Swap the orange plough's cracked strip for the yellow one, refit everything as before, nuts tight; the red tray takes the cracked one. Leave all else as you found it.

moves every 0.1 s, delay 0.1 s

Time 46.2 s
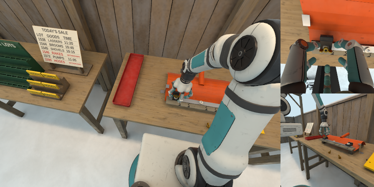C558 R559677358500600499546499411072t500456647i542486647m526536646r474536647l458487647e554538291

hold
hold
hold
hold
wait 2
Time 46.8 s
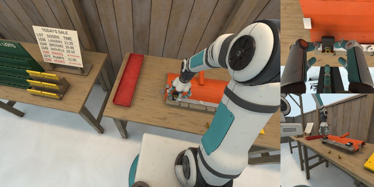C558 R559677359500600500544500410072t500456647i542486647m526536646r474536647l458487647e553538291

hold
R504500491
R508500482
R512500475
R513501472
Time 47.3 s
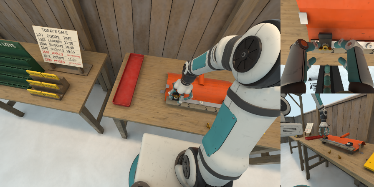C558 R562677352500600500544500410072t500456647i542486647m526536646r474536647l458487647e554536287

R512504475
R509508480
R505513488
R503513496
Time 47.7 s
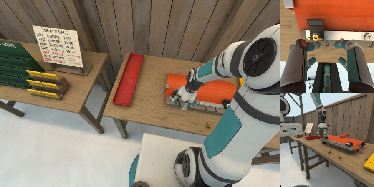C558 R565680345500600500544501410072t500456647i542486647m526536646r474536647l458487647e555535284

R506508500
R511502503
R512500509
R508499515
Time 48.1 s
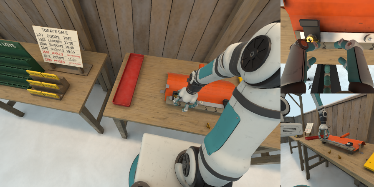C558 R568683345500600500544500410071t500457647i542486647m526536646r474536647l458487647e557537288

R501499519
R494499518
R488499513t500497500
R484499506t500496500
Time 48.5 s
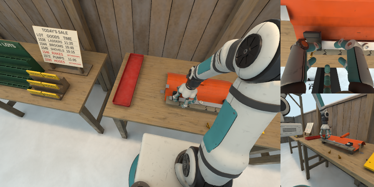C558 R568683353500600500544500410070t500459646i542486647m526536646r474536647l458487647e557539292

R484499499t500496501
R486499493t500496501
R489499488
R492499484
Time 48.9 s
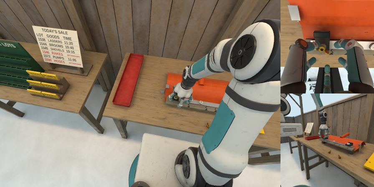C558 R561683352500600500544500410073t500454647i542486647m526536646r474536647l458487647e555539292

R498499483
R503500482
R509500484t500504499
R514499487t500506499
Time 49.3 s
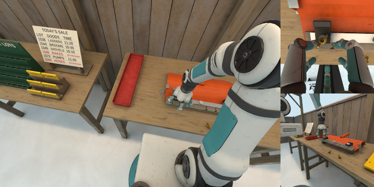C558 R561683346500600501544501410076t500450647i542486647m526536646r474536647l458487647e554537288

R518499493t500507499
R520499501t500508499
R518499509
R513500514
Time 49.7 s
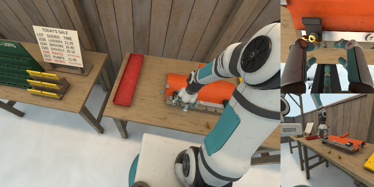C558 R568683345500600500544500410071t500457646i542486647m526536646r474536647l458487647e557537287

R505500518
R497499518t500498500
R489499514t500496500
R485499508t500495501
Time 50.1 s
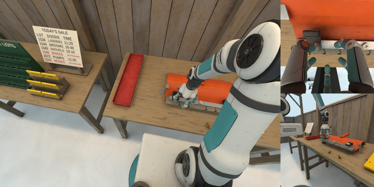C558 R568683352500600500544500410069t500461645i542486647m526536646r474536647l458487647e557539291

R484500500t500494501
R485500495t500494501
R488499489t500495501
R491499485
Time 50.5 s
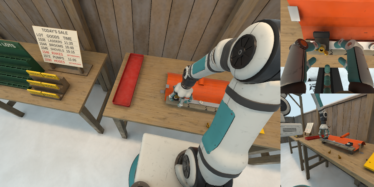C558 R562683352500600500544500410072t500455646i542486647m526536646r474536647l458487647e555539292

R496499483
R502499482
R508499483t500503500
R513500486t500505500
